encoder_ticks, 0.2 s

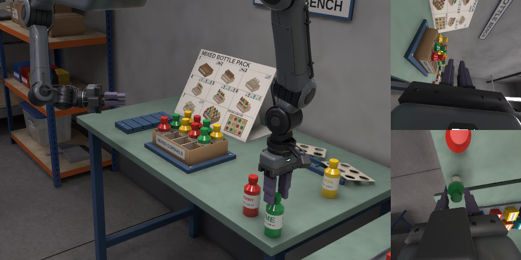R joints 62 83 -123 102 -29 -14 12, 216 -504 114, 0 0 -100, 100 0 0, 40. L joints -6 49 -96 80 81 31 -37, 200 236 170, 82 -57 0, 0 0 100, 14. Torso joints 670. Base. Camera -601 -1205 704, 58 73 -37, 79 -61 3
2749,2995,645,3211,1714,1889,2184,40,1984,2609,951,2957,2969,2403,1632,14,670,0,0,2048

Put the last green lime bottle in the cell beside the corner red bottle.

2749,2996,645,3212,1714,1888,2184,19,1984,2609,951,2957,2969,2403,1632,14,670,0,0,2048
